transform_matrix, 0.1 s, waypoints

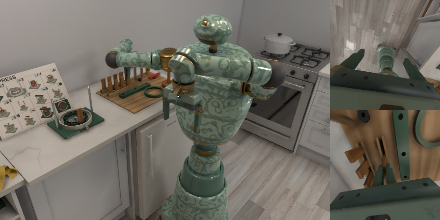R -76 -678 104, 0 0 -100, 8 100 0, 9. L 504 144 379, 0 0 -100, 0 -100 0, 110. Base. Camera 1154 562 894, -68 -51 -52, -61 79 2
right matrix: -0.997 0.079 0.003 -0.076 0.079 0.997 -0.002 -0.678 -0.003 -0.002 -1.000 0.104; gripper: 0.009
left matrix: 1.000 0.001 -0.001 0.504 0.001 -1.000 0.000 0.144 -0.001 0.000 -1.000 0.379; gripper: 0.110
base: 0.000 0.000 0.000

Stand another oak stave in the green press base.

right matrix: -0.997 0.080 0.005 -0.072 0.080 0.997 -0.006 -0.677 -0.005 -0.005 -1.000 0.180; gripper: 0.000
left matrix: 1.000 0.001 0.000 0.505 0.001 -1.000 0.000 0.145 0.000 0.000 -1.000 0.380
